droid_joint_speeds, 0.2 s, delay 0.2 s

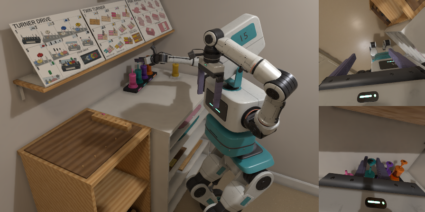R joints 87 119 -80 102 28 -50 -112, 308 -849 206, 44 -86 -26, -89 -45 0, 33. L joints 162 29 -107 91 -28 110 -117, 275 133 352, 0 0 -100, 0 -100 0, 128. Torso joints 245. Base. Camera 818 1035 876, -30 -83 -48, -94 34 0

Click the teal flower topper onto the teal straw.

[0.17, 0.00, -0.23, 0.02, -0.14, 0.02, 0.07, 0.83, 0.00, 0.00, 0.00, 0.01, 0.00, 0.00, 0.00, 0.00, 0.002, 0.000, 0.000, 0.00]
